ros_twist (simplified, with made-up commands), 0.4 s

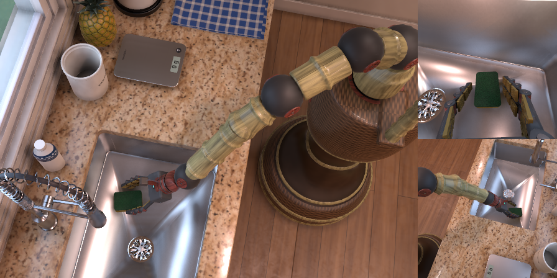R 749 478 756, 66 20 -72, 29 -96 0, 78. Camera 493 864 2450, 2 -36 -93, -98 -18 5

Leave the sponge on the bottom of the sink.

twist: {linear: {x: -0.075, y: -0.026, z: 0.188}, angular: {x: 0.00, y: 0.00, z: 0.00}}
gripper: {position: 0.078}
